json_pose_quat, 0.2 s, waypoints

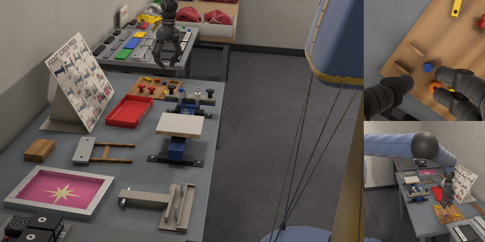R 735 -372 113, 0 1 -100, 86 51 0, 25, tips 0 -25 177, 15 23 178, -15 23 178. Base. Camera 475 1714 801, 8 -90 -42, -99 -11 5
{"arm": {"position": [0.735, -0.372, 0.113], "rotation": [0.002, -0.497, -0.868, -0.002], "gripper": 0.025, "thumb": [0.000, -0.025, 0.177], "index": [0.015, 0.023, 0.178], "middle": [-0.015, 0.023, 0.178]}, "base": [0.000, 0.000, 0.000]}

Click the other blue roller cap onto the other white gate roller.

{"arm": {"position": [0.736, -0.373, 0.080], "rotation": [-0.002, -0.497, -0.868, -0.003]}}
